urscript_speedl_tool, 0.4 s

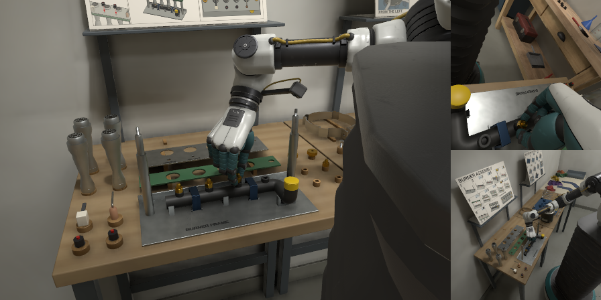R 17 338 568, 1 100 1, -51 1 -86, 3, tips 13 33 123, 16 60 125, 6 44 72, -10 40 64, -21 39 57. Base. Camera 393, -1 44 90, 100 2 0

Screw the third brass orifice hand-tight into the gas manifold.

speedl(in_tool([-0.002, -0.002, 0.000, 0.00, 0.00, 1.62]), a=5)
rq_move(255)
set_thumb([0.002, 0.003, 0.000])
set_index([0.001, -0.004, -0.001])
set_middle([0.000, 0.001, -0.010])
set_ring([0.000, 0.000, -0.011])
set_little([0.000, 0.000, -0.006])
set_base([0.000, 0.000, 0.000])
